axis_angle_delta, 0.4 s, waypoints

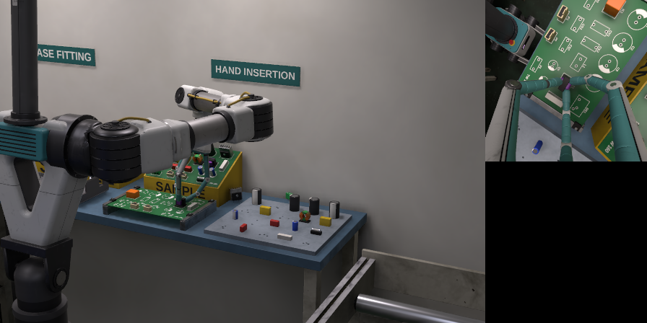R 596 -19 855, -26 18 -95, 97 4 -26, 15, tips 0 -14 198, 13 6 198, -12 7 198. Base. Camera -1131 -1103 1604, 85 43 -30, 46 -89 0

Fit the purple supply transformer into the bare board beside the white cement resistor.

position: 0.0 0.0 -0.7; gripper: 2.0; thumb: 0.1 2.3 -0.9; index: -3.0 -2.0 -1.6; middle: 2.6 -1.8 -1.2
base: 0.0 0.0 0.0
